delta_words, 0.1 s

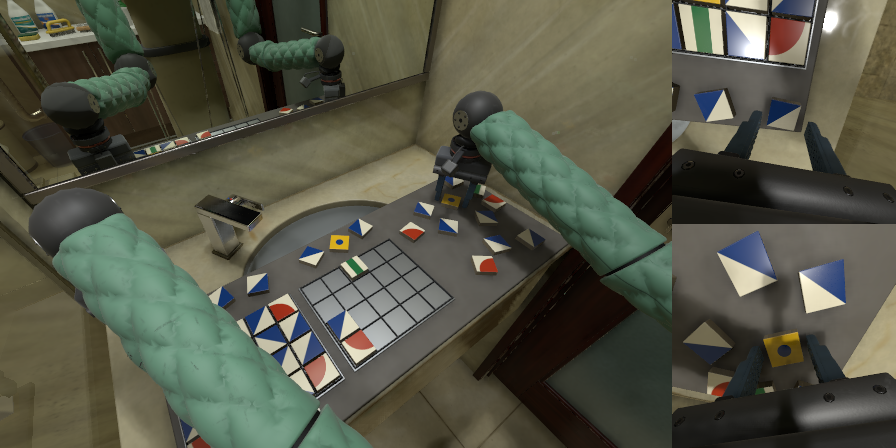R 266 480 566, 1 100 0, -90 0 44, 54. L -308 453 254, 0 100 0, -89 0 -46, 54. Camera 510, -2 70 71, 100 3 0

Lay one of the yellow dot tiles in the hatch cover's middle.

R up 1 tipaway 0 close 19 L right 0
